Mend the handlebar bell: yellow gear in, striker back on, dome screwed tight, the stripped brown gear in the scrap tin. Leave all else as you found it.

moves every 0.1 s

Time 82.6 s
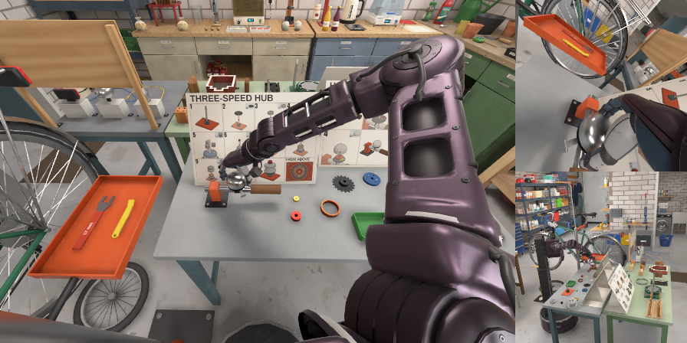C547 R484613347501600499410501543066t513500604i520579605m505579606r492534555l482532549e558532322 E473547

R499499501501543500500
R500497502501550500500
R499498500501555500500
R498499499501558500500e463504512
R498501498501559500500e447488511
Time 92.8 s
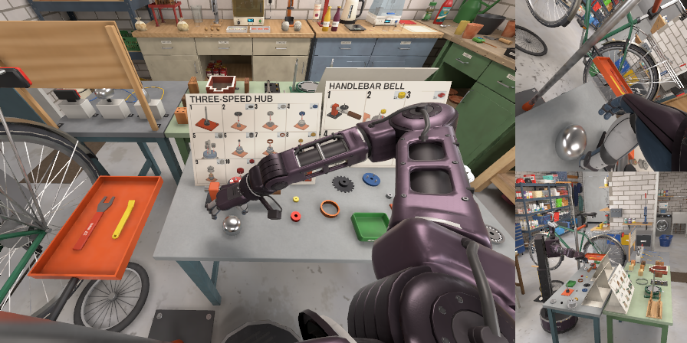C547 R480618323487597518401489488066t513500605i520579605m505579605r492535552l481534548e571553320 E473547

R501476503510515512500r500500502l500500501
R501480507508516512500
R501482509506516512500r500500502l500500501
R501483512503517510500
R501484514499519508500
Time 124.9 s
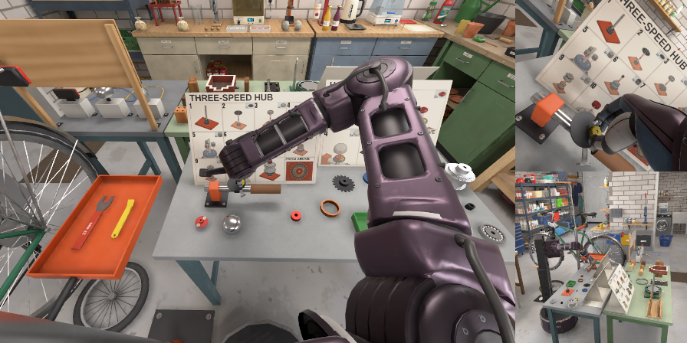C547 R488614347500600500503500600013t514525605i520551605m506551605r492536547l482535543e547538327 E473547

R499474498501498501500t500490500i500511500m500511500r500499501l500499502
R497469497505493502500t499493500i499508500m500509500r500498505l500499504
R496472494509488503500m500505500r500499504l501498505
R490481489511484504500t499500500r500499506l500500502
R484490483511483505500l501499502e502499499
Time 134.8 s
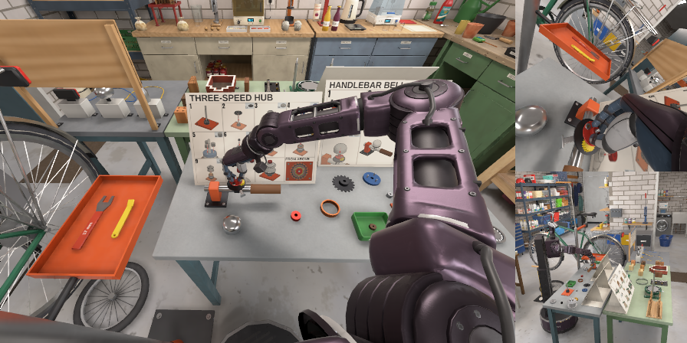C547 R484611348500600500404500527008t513528605i520549606m506548605r492536547l482535542e565544322 E473547

R499487498500499500500t500495500i499506500m500505500
R499476496500498500500t500483499i500516499m500519499r500499503l500499501
R499474482500492500500t500474500i499526500m500528500l500499504
R498481466500486500500t500474500i500526500m500526501r500498506
R496494453500482500500m499517500r500499503l500499505e507496496
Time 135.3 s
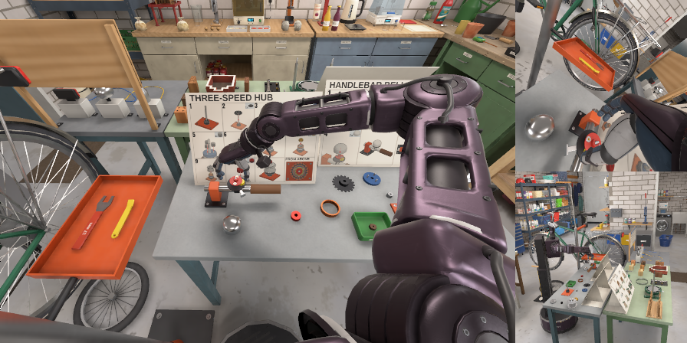C547 R483603340500600501401500515064t513501605i520578606m506577606r492534551l482534546e568542320 E473547

R496508450500482500500e501500499
R496525454499482500500r500500502l501499503
R497538463499482500500m500501500
R498544478499484500500
R499542490500486500500r500500502l500500501
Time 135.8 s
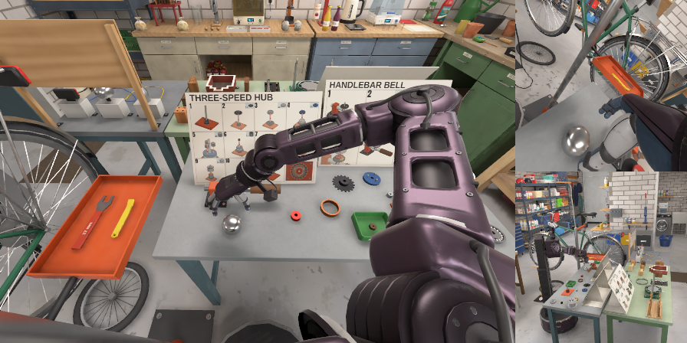C547 R482617323500600500401500487073t513496605i520581606m505582605r492534554l482532550e566546322 E473547

R499533497500490500500
R499524499500493500500
R499513499
hold
hold
hold
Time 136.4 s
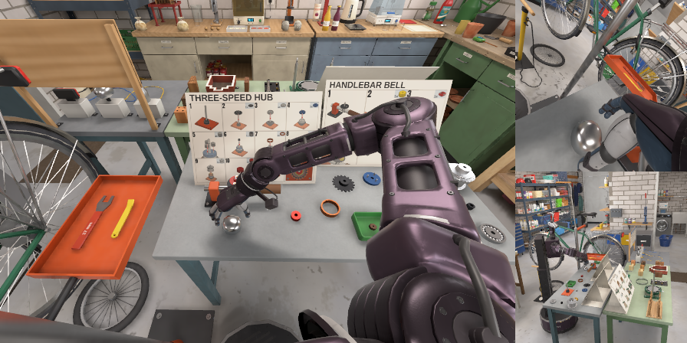C547 R482625323500600500402500479073t513496605i520581606m505582605r492534555l482532550e563552323 E473547

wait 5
R497508500e495501502
R495516500e491504505
R496520500
R498518499
R499514499
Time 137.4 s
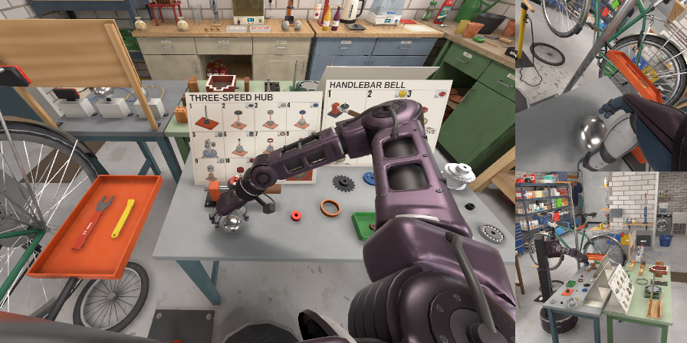C547 R481632323500600500402500479073t513496605i520581606m505582605r492534555l482532550e560554325 E473547

R499510499
R500506499
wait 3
R499499499
hold
R499499499
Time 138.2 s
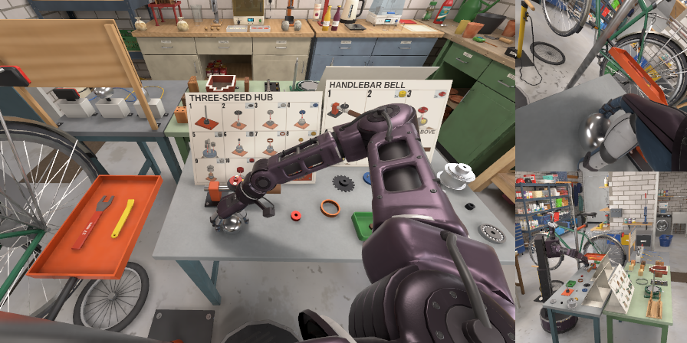C547 R481635323500600500402500479073t513496605i520581606m505582605r492534555l482532550e559556325 E473547

R499499499
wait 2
Rt500504500i500496500m500495500
hold
Rt500504500i500496500m500495500
Rt499504500i500497500m500495500
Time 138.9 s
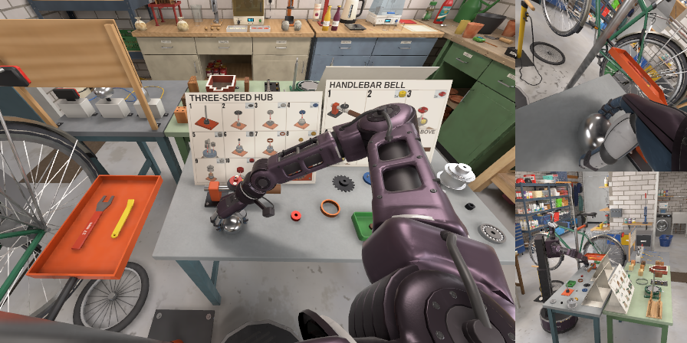C547 R481634323500600500402500479064t513501605i520577606m505577605r492534555l482532550e559556325 E473547

Rt499504500i500496500m500495500
Rt500504500m500495500
Rt500503500i500496500m500495500
Rt500503500i500496500m500495500
Rt500501500i500496500m501500500
Rt500499500i500496500m500501500
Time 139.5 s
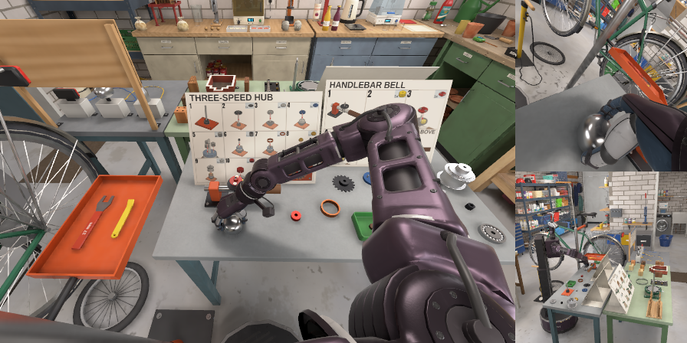C547 R481634323500600500402500479055t513504605i520571606m505571605r492534555l482532550e559556325 E473547

Rt500501500i500501500m500499500
Rt500508500i500498500m500495499r500500499l500500499
Rt501516499i499495499m500492498r500500497l501500498
Rt501520498i499491499m500491498
Rt501518499l501500498
Rt501519498i499490499m500489498r500500498l501500498
Rr500500498
Rr500500498l500500498
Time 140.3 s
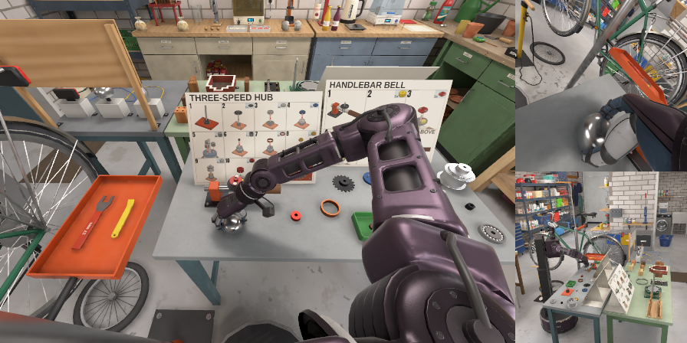C547 R481634323500600500402500479051t513506605i520570605m505569605r492534551l483533547e559556325 E473547

Rr500500498l500500498
R499498499501499500500
R500489499502497501500t500519498r500500498l500500498
R500480498503494502500
R500472498506490504500
R500470497509486505500
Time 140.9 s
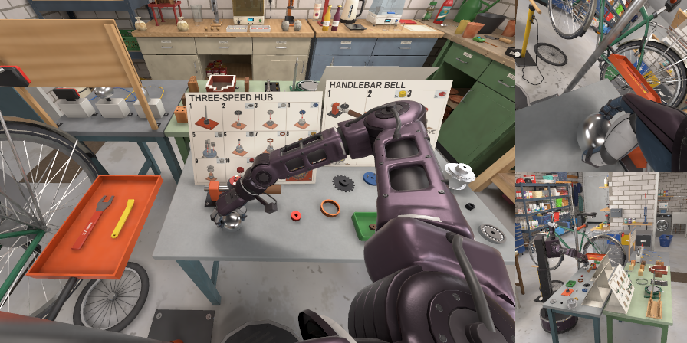C547 R481628323497600504404498472051t513506605i520570605m505569605r492533548l482533544e561554324 E473547

R500469498511484506500r500501499l500501499
R501470497511484505500e513488494
R501470498511484504500e510487495
R501470500511484504500
R500470505511484503500r499501499l500501500
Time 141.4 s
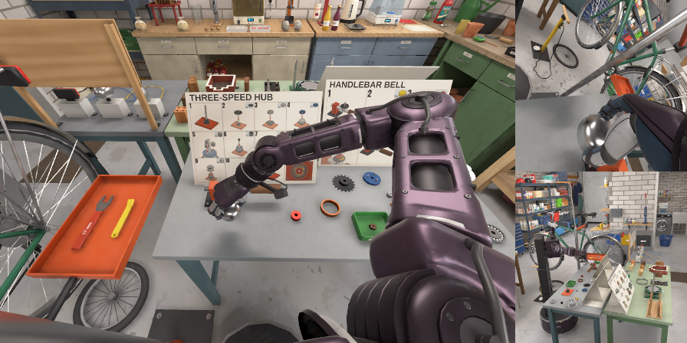C547 R481614323486597520415498447051t513506605i520570605m505569605r492534548l482534543e567549321 E473547

R501473510511484501500
R501475516507483497500
R502478521502483493500
R501483524498484491500
R501489526495484490500
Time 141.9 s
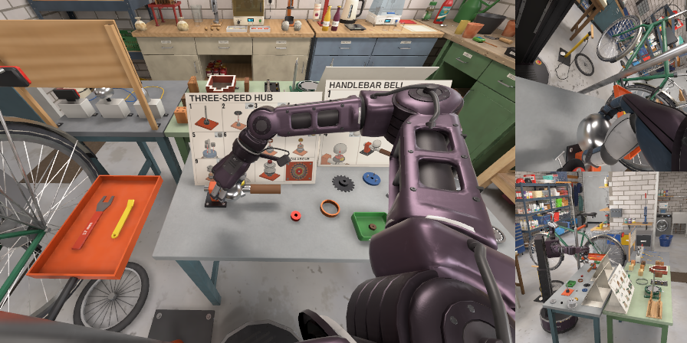C547 R482603331485596524433508427051t513506605i520570605m505569605r491535547l482534543e564546322 E473547

R501494528493484490500
R502498529492484490500e464500512
R502501528492484491500e460497511
R501505525491484491500e454493509
R500511517491485493500e450484506
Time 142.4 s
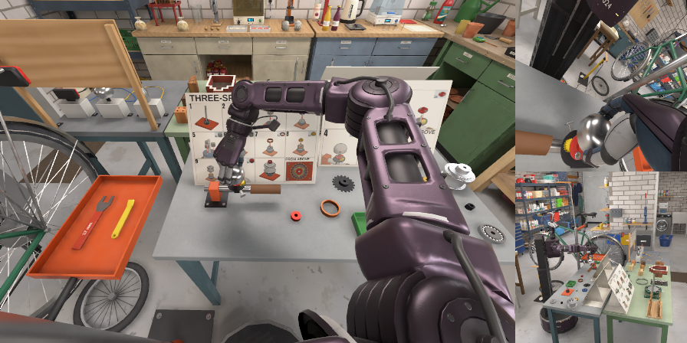C547 R484602344495600507456504410051t512506605i520570605m505569605r491535547l482534543e547545328 E473547

R499516511493487494500e446477502
R500516506497492497500e463484500
R501514502
R501509499
hold
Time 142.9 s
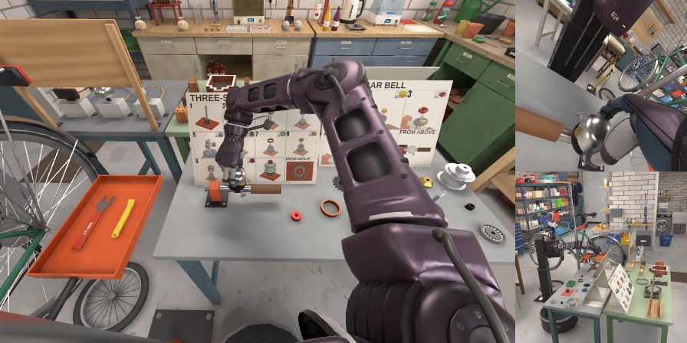C547 R484609347499600500467500406051t512506605i520570605m505569605r491535547l482534543e533540328 E473547

hold
hold
hold
R500499499
hold
hold
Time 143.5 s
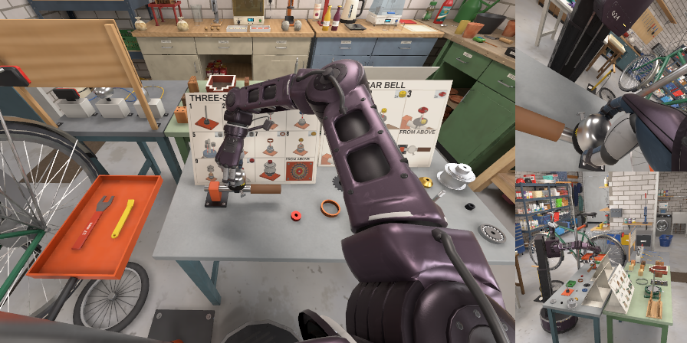C547 R484609347499600500467500406051t512506605i520570605m505569605r491535547l482534543e533540328 E473547

hold
hold
hold
R500500498
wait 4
R499500498
R498501498e501507502
R498503498e503508501
R499504499e502507501
R500504499e500505501
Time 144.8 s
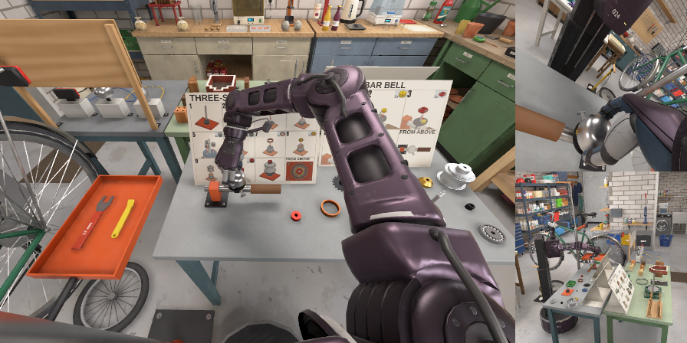C547 R484611347499600500467500406051t512506605i520570605m505569605r491535547l482534543e533542329 E473547

R500505499e500505501
R500505498e502507501
R500503498
hold
R500500499
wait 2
